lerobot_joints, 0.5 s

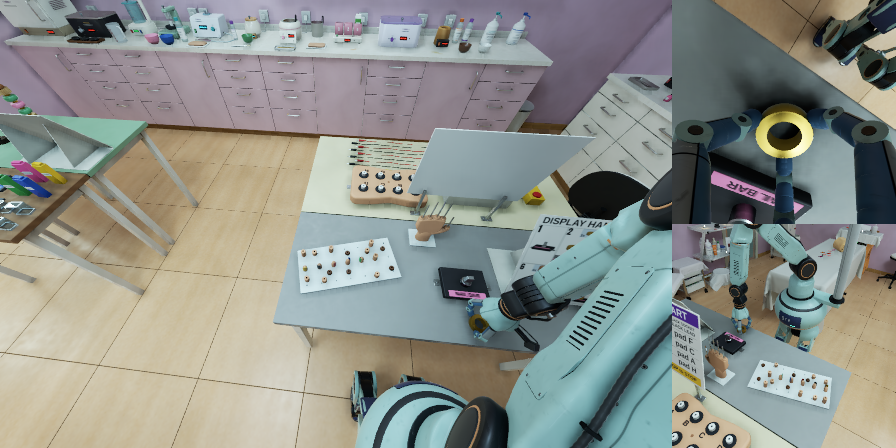R joints 37 38 132 42 6 -171, 247 -217 18, -1 0 -100, -3 100 0, 49, tips 0 -32 146, 28 17 146, -28 16 146. Torso joints 282. Base. Camera 45 216 763, 59 5 -81, 9 -100 0
{"j1.pos": 37.3, "j2.pos": 38.0, "j3.pos": 132.1, "j4.pos": 42.5, "j5.pos": 5.9, "j6.pos": -171.0, "grip.pos": 34, "thumb_x.pos": 0.0, "thumb_y.pos": -32.1, "thumb_z.pos": 145.9, "index_x.pos": 28.3, "index_y.pos": 16.5, "index_z.pos": 146.0, "middle_x.pos": -27.8, "middle_y.pos": 16.2, "middle_z.pos": 145.8, "t1.pos": 281.9, "forward.pos": 0.0, "left.pos": 0.0, "turn_left.pos": 0.0}

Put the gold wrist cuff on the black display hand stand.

{"j1.pos": 35.5, "j2.pos": 31.5, "j3.pos": 130.9, "j4.pos": 20.5, "j5.pos": 12.5, "j6.pos": -140.5, "grip.pos": 24, "thumb_x.pos": 0.0, "thumb_y.pos": -19.3, "thumb_z.pos": 141.6, "index_x.pos": 12.0, "index_y.pos": 7.6, "index_z.pos": 140.1, "middle_x.pos": -12.3, "middle_y.pos": 7.4, "middle_z.pos": 139.9, "t1.pos": 281.9, "forward.pos": -0.1, "left.pos": 0.1, "turn_left.pos": 0.0}
